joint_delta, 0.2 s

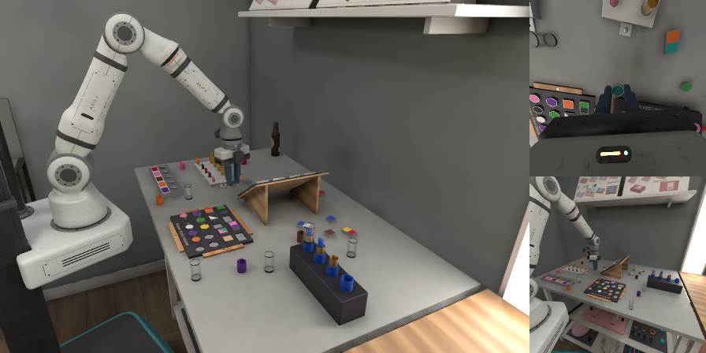R joints 23 23 114 0 43 -110, 497 -181 63, 0 0 -100, 100 -6 0, 22. Torso joints 438. Base. Camera -196 -1058 567, 63 66 -40, 72 -69 1

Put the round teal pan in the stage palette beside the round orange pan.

R556456540497506445496 B500500500
